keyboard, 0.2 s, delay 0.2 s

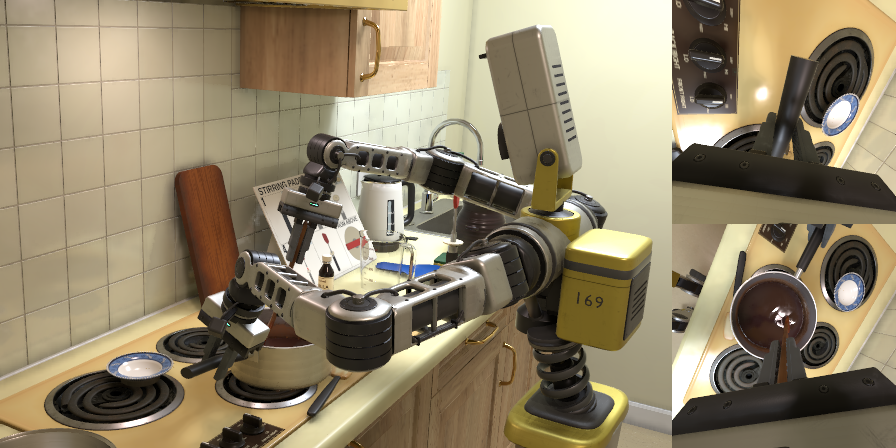R -61 438 1445, -26 95 -15, -94 -28 -19, 9. L -186 581 1246, -37 91 19, -77 -41 48, 23. Base. Camera 673, 1 25 97, 100 -4 0

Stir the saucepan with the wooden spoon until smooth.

R> d27 r3 s1 l2 x9 L> x6
